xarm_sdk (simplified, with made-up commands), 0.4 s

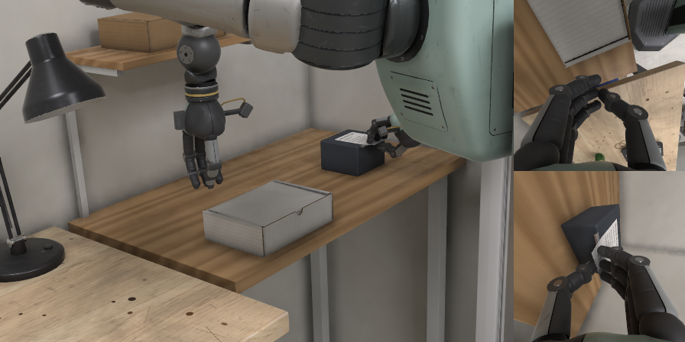R 737 -296 83, 88 11 -47, 46 6 88, 0, tips 0 -10 144, 23 6 146, 0 7 146, -23 7 146. L 537 228 155, -1 1 -100, -100 7 1, 0, tips 0 7 145, 23 -7 146, 0 -8 147, -23 -2 146. Base. Camera -717 738 616, 85 -41 -32, -45 -89 -6
right.set_servo_cartesian([736.7, -296.1, 83.0, 117.9, 0.3, 97.3])
right.set_gripper_position(0)
right.move_thumb(0.0, -9.7, 143.9)
right.move_index(23.0, 6.3, 145.7)
right.move_middle(0.0, 6.8, 145.9)
right.move_ring(-23.0, 7.0, 146.5)
left.set_servo_cartesian([536.6, 228.4, 155.1, 179.5, 0.6, -94.1])
left.set_gripper_position(0)
left.move_thumb(0.0, 6.7, 144.6)
left.move_index(23.0, -6.6, 146.2)
left.move_middle(0.0, -7.8, 147.2)
left.move_ring(-23.0, -2.5, 145.8)
base.move(0.0, 0.0, 0.0)

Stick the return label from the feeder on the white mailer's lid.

right.set_servo_cartesian([719.4, -288.5, 155.1, 118.3, 0.3, 96.7])
right.move_thumb(0.0, -1.9, 140.3)
right.move_index(23.0, 2.0, 144.1)
right.move_middle(0.0, 0.3, 143.4)
right.move_ring(-23.0, 0.9, 144.5)
left.set_servo_cartesian([535.9, 228.3, 155.6, 179.6, 0.6, -94.1])
left.set_gripper_position(2)
left.move_thumb(0.0, 3.8, 143.3)
left.move_index(23.0, -6.3, 145.4)
left.move_middle(0.0, -4.0, 145.5)
left.move_ring(-23.0, -2.1, 145.6)
base.move(-0.1, 0.0, 0.0)
